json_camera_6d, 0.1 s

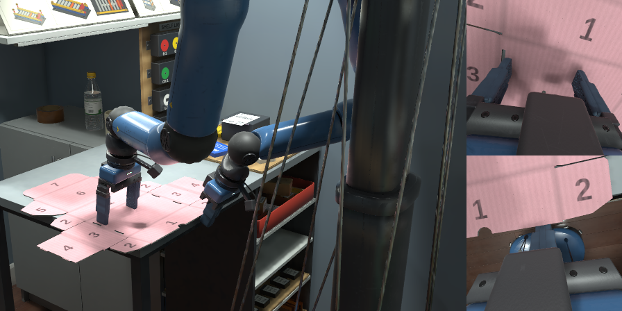R -61 152 1453, -39 75 54, 57 -27 78, 0. L -274 130 1445, -14 91 40, 51 -28 81, 94. Base. Camera 627, 2 -94 -33
{"right": {"position": [-0.061, 0.152, 1.453], "rotation": [-0.724, -0.609, 0.323, 0.570, -0.266, 0.777], "gripper": 0.000}, "left": {"position": [-0.274, 0.130, 1.445], "rotation": [-0.850, -0.319, 0.420, 0.508, -0.282, 0.814], "gripper": 0.094}, "base": [0.000, 0.000, 0.000]}

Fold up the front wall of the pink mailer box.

{"right": {"position": [-0.071, 0.125, 1.450], "rotation": [-0.724, -0.609, 0.322, 0.570, -0.267, 0.777], "gripper": 0.000}, "left": {"position": [-0.273, 0.142, 1.445], "rotation": [-0.853, -0.310, 0.419, 0.504, -0.283, 0.816], "gripper": 0.094}, "base": [0.000, 0.000, 0.000]}
